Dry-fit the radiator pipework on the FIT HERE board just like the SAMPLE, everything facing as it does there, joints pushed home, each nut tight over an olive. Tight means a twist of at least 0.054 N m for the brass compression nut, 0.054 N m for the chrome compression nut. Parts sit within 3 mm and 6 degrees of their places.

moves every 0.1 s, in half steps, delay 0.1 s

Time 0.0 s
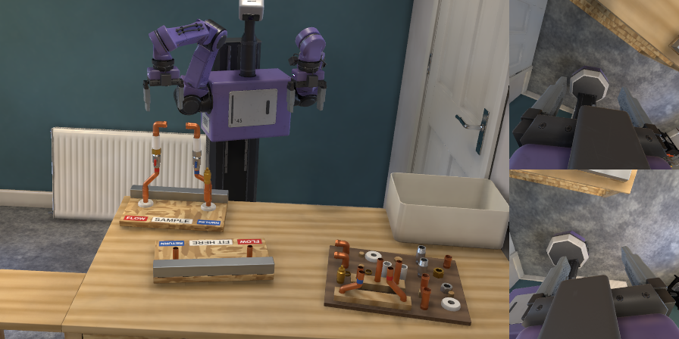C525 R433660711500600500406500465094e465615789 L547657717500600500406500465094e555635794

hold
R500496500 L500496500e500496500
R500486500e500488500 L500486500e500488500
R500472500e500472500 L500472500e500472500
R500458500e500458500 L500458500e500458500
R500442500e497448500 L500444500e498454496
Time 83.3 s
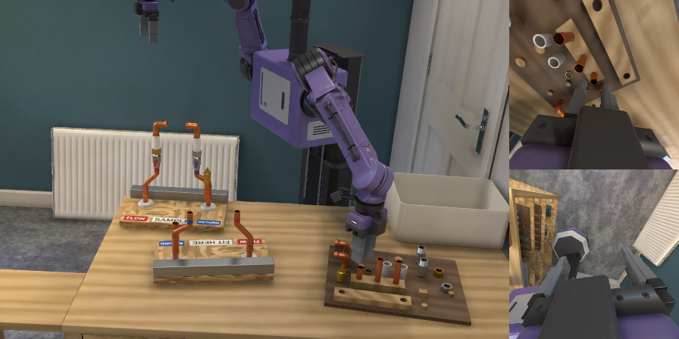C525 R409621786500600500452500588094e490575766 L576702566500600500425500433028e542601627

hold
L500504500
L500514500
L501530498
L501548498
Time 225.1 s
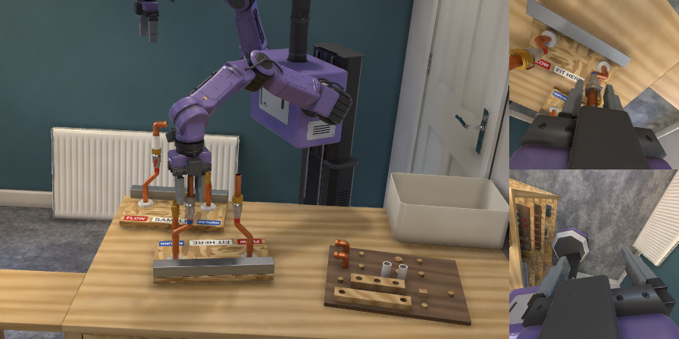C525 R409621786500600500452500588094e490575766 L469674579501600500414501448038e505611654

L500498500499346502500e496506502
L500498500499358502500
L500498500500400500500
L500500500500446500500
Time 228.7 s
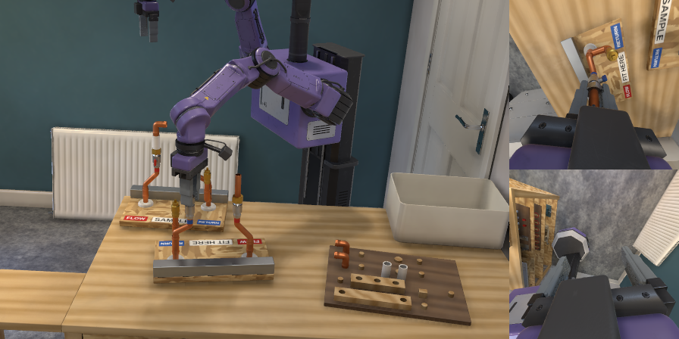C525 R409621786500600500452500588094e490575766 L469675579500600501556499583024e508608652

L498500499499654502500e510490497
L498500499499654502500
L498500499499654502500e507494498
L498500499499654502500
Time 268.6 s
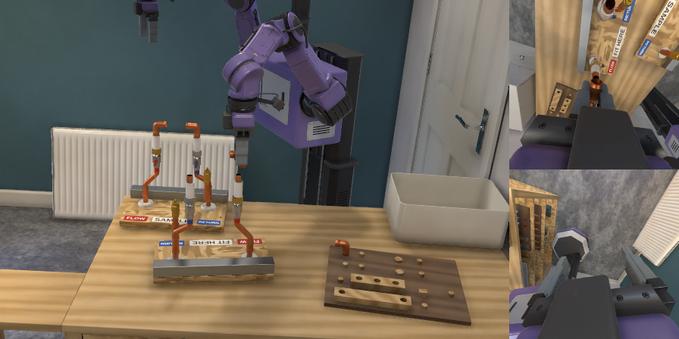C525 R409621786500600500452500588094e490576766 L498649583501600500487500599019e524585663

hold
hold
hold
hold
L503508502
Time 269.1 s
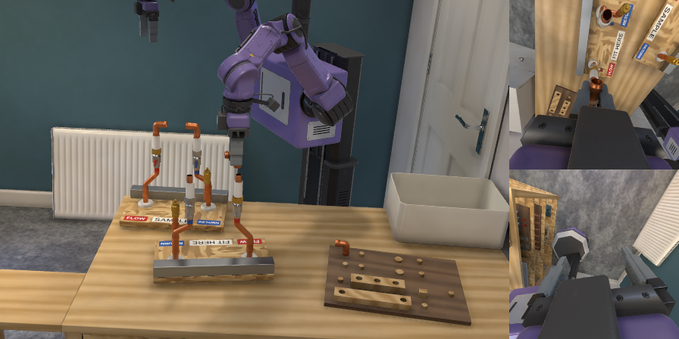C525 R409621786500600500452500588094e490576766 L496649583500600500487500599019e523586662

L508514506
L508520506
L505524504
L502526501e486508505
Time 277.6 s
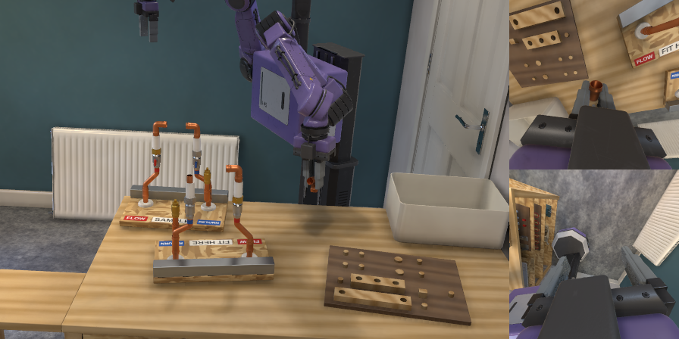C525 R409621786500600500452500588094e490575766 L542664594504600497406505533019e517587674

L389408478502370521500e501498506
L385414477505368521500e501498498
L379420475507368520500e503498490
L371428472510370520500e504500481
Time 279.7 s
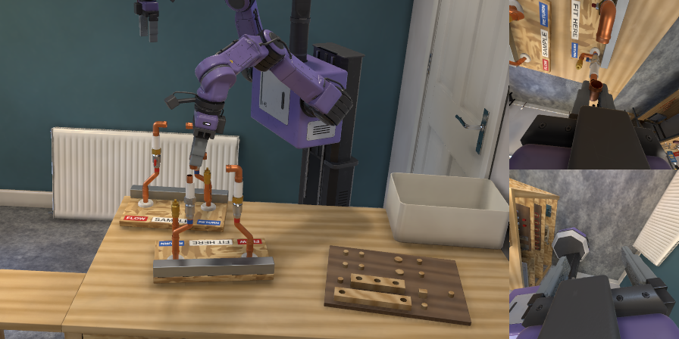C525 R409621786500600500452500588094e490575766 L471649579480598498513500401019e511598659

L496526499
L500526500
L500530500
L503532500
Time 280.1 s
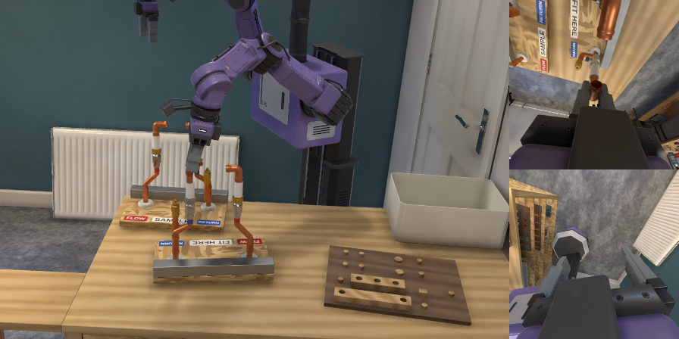C525 R409621786500600500452500588094e490575766 L470653579479598498513500401019e510599659

hold
L501514498
L500504500
hold
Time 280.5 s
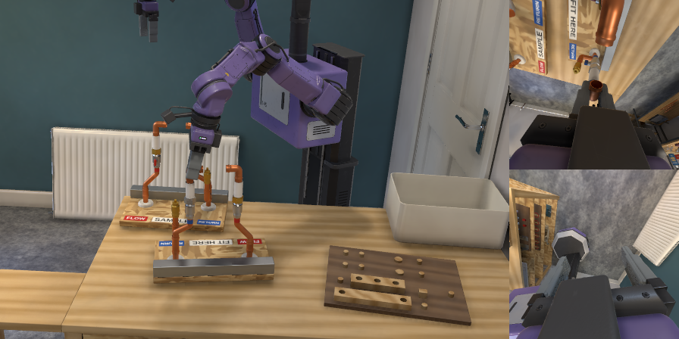C525 R409621786500600500452500588094e490575766 L470657579479598498513500401019e509600659

hold
hold
L500502500500500500540
L500502500500500500540
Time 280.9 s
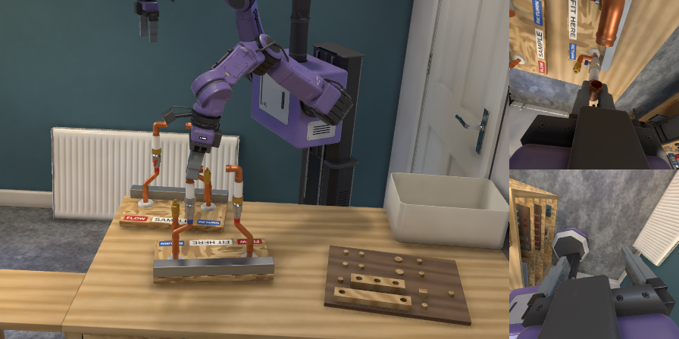C525 R409621786500600500452500588094e490575766 L470657579479598498513500401019e509600659

L500500500500500500540
L500498500500500500535
hold
hold
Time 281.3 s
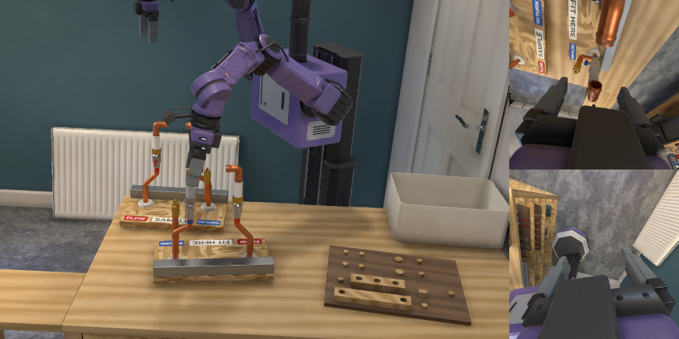C525 R409621786500600500452500588094e490575766 L470658579479598498513500401094e509600660

hold
Le515484494
Le530472487
Le541462481
Le545462479
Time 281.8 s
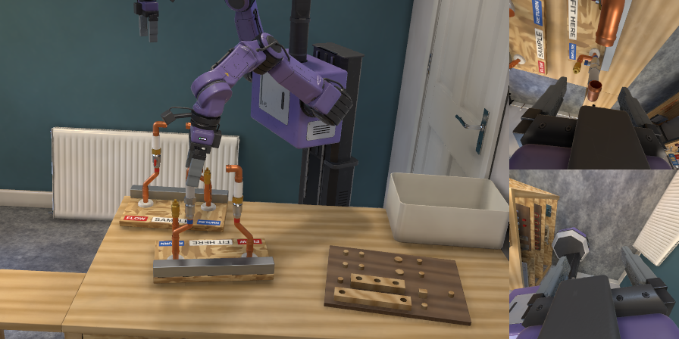C525 R409621786500600500452500588094e490575766 L470658579480598498513500401094e511599659

L500492500e539470481
L500480500e528478489
L500454500
L500426500
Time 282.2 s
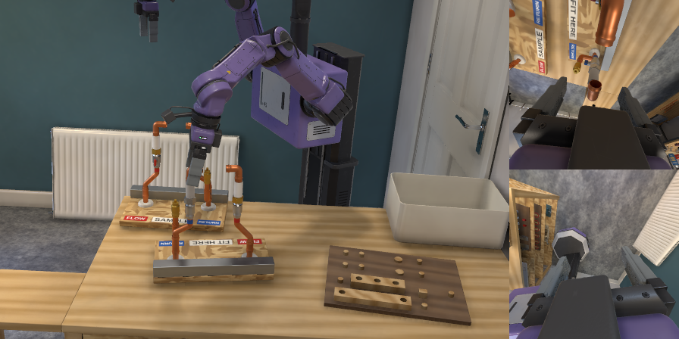C525 R409621785500600500452500588094e490575766 L470656579479598498513500401094e518593655

L506398512
L515380531
L529382561
L544398595e537440595
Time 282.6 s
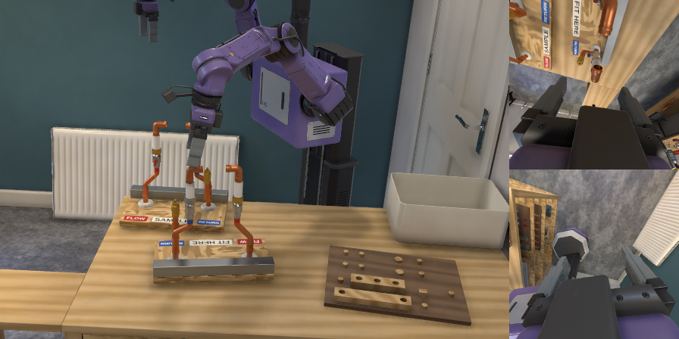C525 R409621785500600500452500588094e490575766 L471640581479598497513500401094e523587658

L550430604
L545460593
L531484563
L516498532501500498500
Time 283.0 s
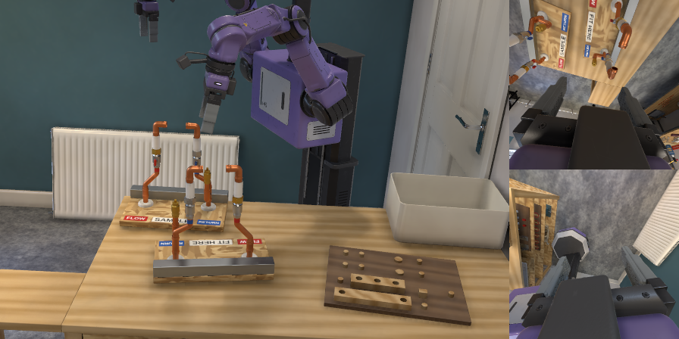C525 R409621786500600500452500588094e490576766 L478629595479598497513500401094e527580672

hold
L502504501
hold
hold
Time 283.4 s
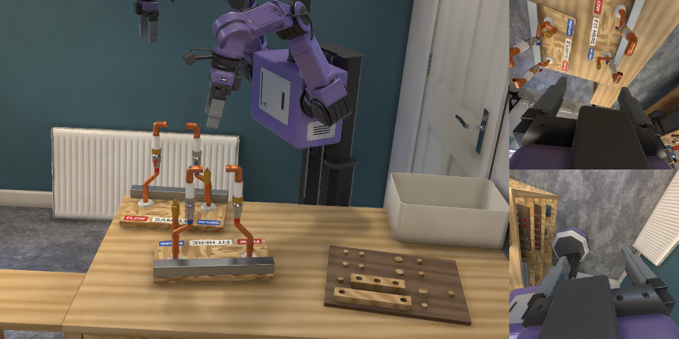C525 R409621785500600500452500588094e490576766 L480628599479598497513500401094e528579676

hold
hold
hold
hold
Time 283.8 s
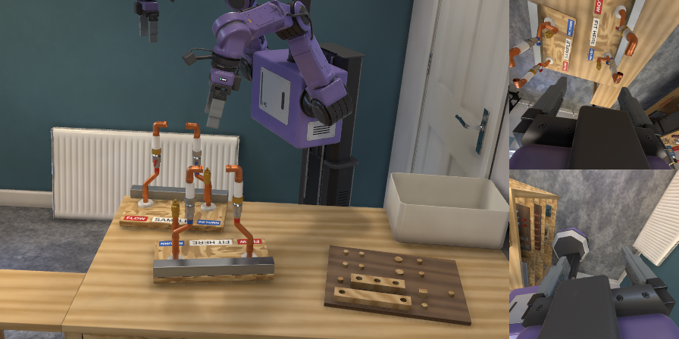C525 R409621786500600500452500588094e490576766 L480628599480598497513500401094e528579676

hold
hold
hold
hold
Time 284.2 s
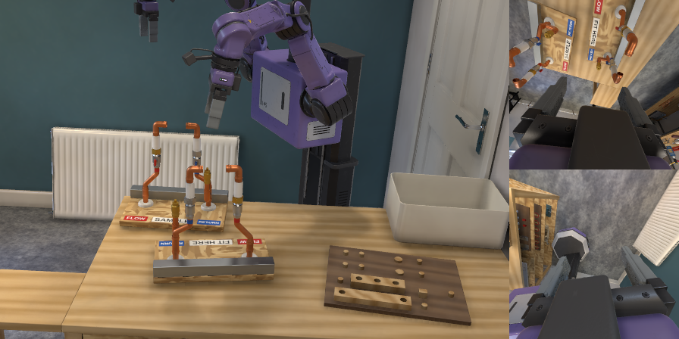C525 R409621786500600500452500588094e490576766 L480628599480598497513500401094e528579676

hold
hold
hold
hold
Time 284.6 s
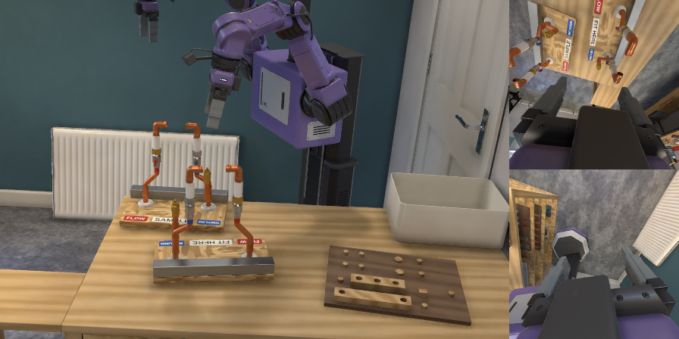C525 R409621786500600500452500588094e490576766 L480628599480598497513500401094e528579676

done
